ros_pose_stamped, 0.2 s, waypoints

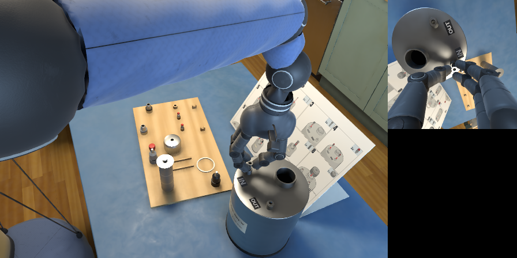R 875 -244 250, -10 1 -99, -95 29 10, 3, tips 0 -12 177, 15 15 178, -15 11 177. Base. Camera 651 -658 845, 13 67 -73, 98 -19 0
pose: {position: {x: 0.8746, y: -0.2444, z: 0.2501}, orientation: {x: 0.593, y: -0.804, z: -0.034, w: 0.037}}
gripper: {position: 0.0027}
thumb: {thumb_x: 0.0000, thumb_y: -0.0123, thumb_z: 0.1768}
index: {index_x: 0.0152, index_y: 0.0152, index_z: 0.1783}
middle: {middle_x: -0.0152, middle_y: 0.0107, middle_z: 0.1771}
base: {forward: 0.0000, left: 0.0000, turn_left: 0.000}

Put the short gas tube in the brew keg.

pose: {position: {x: 0.8750, y: -0.2444, z: 0.2496}, orientation: {x: 0.593, y: -0.804, z: -0.034, w: 0.037}}
gripper: {position: 0.0207}
thumb: {thumb_x: 0.0000, thumb_y: -0.0225, thumb_z: 0.1768}
index: {index_x: 0.0152, index_y: 0.0223, index_z: 0.1783}
middle: {middle_x: -0.0152, middle_y: 0.0198, middle_z: 0.1780}
